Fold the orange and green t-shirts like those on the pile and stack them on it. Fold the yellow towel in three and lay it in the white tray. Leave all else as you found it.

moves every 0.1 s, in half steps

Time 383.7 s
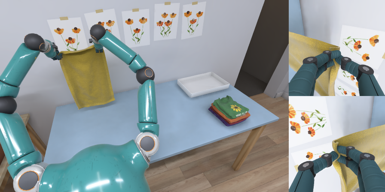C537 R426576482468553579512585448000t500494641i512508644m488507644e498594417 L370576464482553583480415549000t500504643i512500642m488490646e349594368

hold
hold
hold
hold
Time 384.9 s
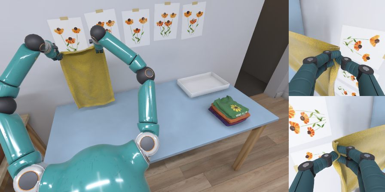C537 R426577482468553579512585448000t500494641i512508644m488507644e498595417 L370577464482553583480415549000t500504643i512500642m488490646e348594369

R498536519496498499500 L492534518
R497544521 L490544521498500498500
R496550517498500498500 L489550517496498499500
R499550513496500499500 L492550512496498499500
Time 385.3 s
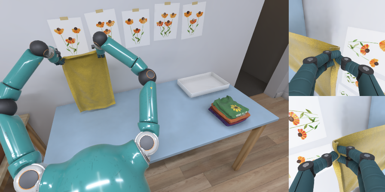C537 R425587487468555577514583446000t500494641i512508644m488507644e500599421 L367587468481555581479417552000t500504643i512500642m488490646e345598370

R501550506496500499500 L499550504496500499500
R502552498495500497500e523516509 L501552496494500499500
R504552489493500497500 L502552489494500499500
R506548482493500497500 L504548483493500497500
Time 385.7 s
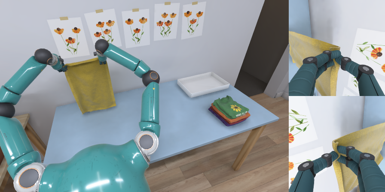C537 R426599485468559574515581443000t500495641i512508644m488507644e504603423 L368599467481558579479419555000t500504643i512500642m488490647e341603370

R508542473491500496500 L508542473491500498500
R510534465491500496500 L512534464489500498500
R513530460491500496500 L513530458489500496500
R515530458491500496500 L515528458491500496500
